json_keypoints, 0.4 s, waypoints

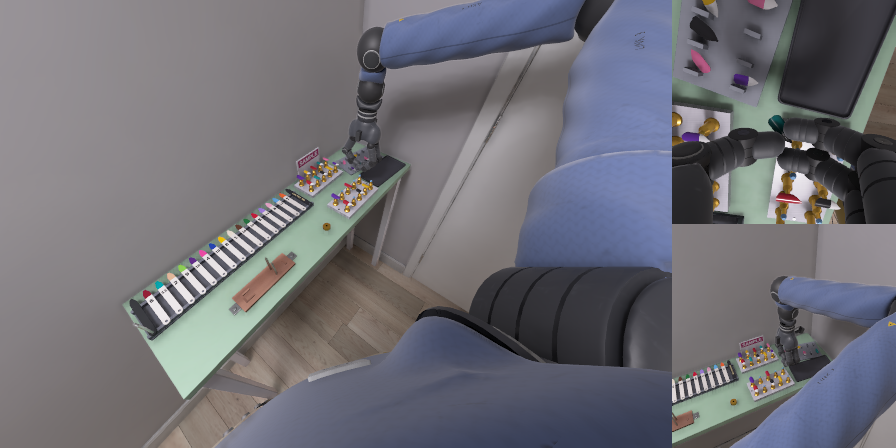R 725 -411 65, -1 6 -100, -85 -53 -2, 0, tips 0 -11 158, 15 9 160, -15 5 159. Base. Camera 126 -39 571, 58 -27 -77, -42 -91 0
{"arm": {"points": [726.0, -417.8, 184.9, 733.5, -405.6, 65.3, 716.5, -416.2, 64.8], "thumb": [0.0, -10.9, 158.3], "index": [15.2, 8.9, 160.4], "middle": [-15.2, 4.8, 159.2]}, "base": [0.0, 0.0, 0.000]}

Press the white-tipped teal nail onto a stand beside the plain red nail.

{"arm": {"points": [689.8, -374.9, 190.0, 690.5, -367.5, 69.8, 681.3, -385.2, 70.3], "thumb": [0.0, -8.4, 156.7], "index": [15.2, 5.9, 158.5], "middle": [-15.2, 4.9, 158.6]}, "base": [-0.1, 0.3, 0.000]}
